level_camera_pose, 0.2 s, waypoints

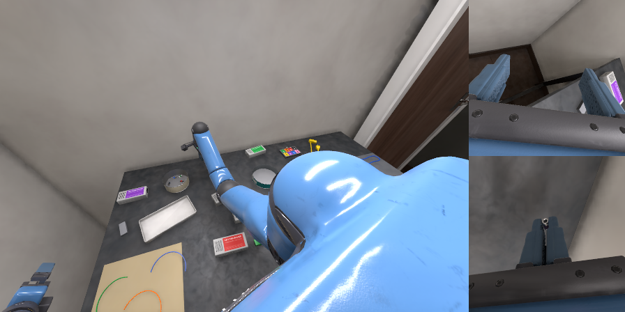R -184 600 670, -12 97 23, -61 -25 75, 8. L -557 564 84, -64 58 50, 26 -45 85, 94. Base. Head -46 41. Camera 694, 0 66 75, 100 0 0
R454650417488597523439475575008 L361641271436558550526455585094 B500500500 E500500

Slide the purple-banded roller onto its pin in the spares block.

R467650426479595524457469585000
